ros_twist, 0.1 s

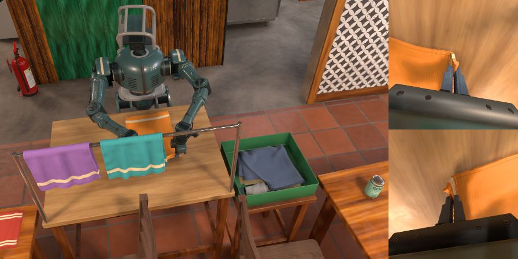R 583 -92 845, -15 13 -98, -99 -1 15, 4. L 575 105 844, -16 -12 -98, 99 0 -16, 5. Base. Camera 1833 -113 2242, -70 17 -69, 22 97 1

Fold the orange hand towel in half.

right_twist: {linear: {x: -0.085, y: 0.003, z: 0.107}, angular: {x: -0.03, y: -0.20, z: 0.00}}
right_gripper: {position: 0.000}
left_twist: {linear: {x: -0.091, y: -0.001, z: 0.112}, angular: {x: 0.00, y: -0.15, z: -0.03}}
left_gripper: {position: 0.000}
cmd_vel: {linear: {x: 0.000, y: 0.000}, angular: {z: 0.00}}
